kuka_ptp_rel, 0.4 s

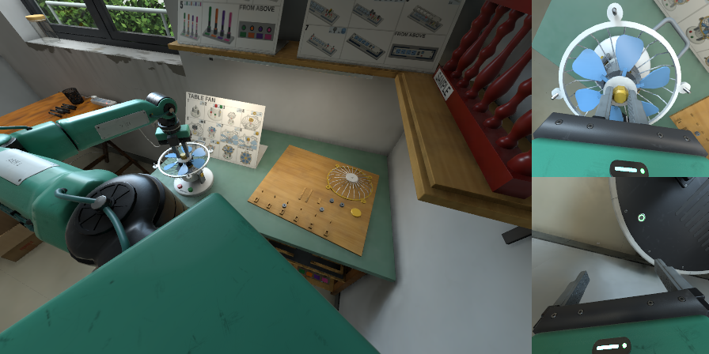R joints -52 10 -5 78 8 -26 44, -82 -305 435, 0 1 -100, 64 77 1, 110. L joints 100 117 -107 105 -96 83 46, 264 706 956, 0 0 -100, 84 -54 0, 25. Torso joints 684. Base. Head 46 49. Camera 104 58 1472, 46 47 -75, 72 -70 0

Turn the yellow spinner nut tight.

R: PTP_REL {A1 0.14, A2 -0.10, A3 0.02, A4 -0.23, A5 -0.11, A6 0.07, A7 0.00}
L: PTP_REL {A1 -0.79, A2 -0.19, A3 -0.30, A4 0.04, A5 -0.04, A6 -1.05, A7 -45.67}
L: GRIP(0.0)
SET_torso({t1 1.2})
